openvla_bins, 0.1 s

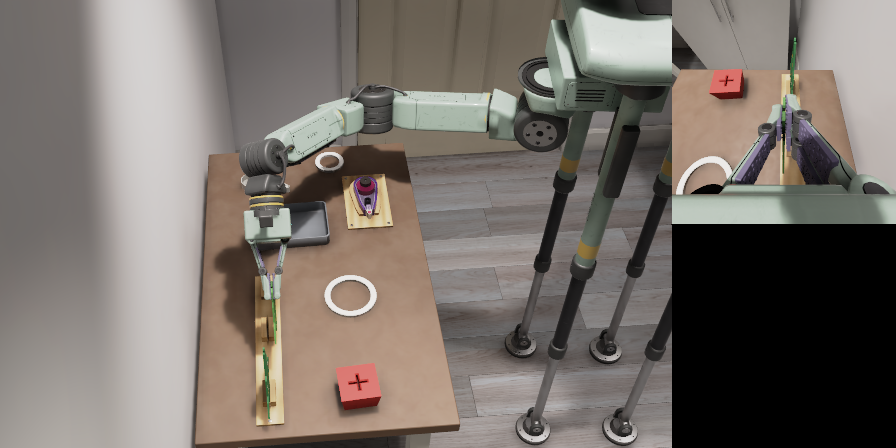R -117 122 1504, 7 99 -9, -100 7 -4, 2. Base. Camera 2108, -2 -70 -72

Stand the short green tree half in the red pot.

141 133 116 128 126 126 1 128 128 128
